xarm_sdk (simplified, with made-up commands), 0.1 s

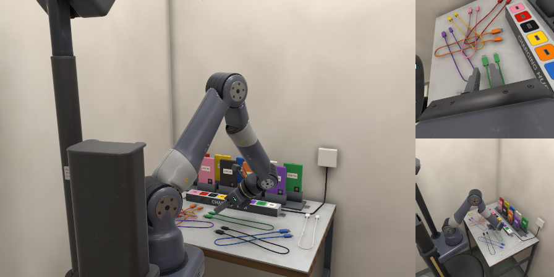R 422 -83 47, 15 75 -65, 98 -20 0, 24. Base. Camera -804 -391 590, 94 27 -22, 27 -96 -1
arm.set_servo_cartesian([421.6, -83.4, 46.7, -179.6, -49.7, 78.2])
arm.set_gripper_position(188)
base.move(0.0, 0.0, 0.0)

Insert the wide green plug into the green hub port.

arm.set_servo_cartesian([425.9, -64.2, 30.6, -179.5, -49.9, 78.2])
base.move(-0.1, -0.1, 0.0)
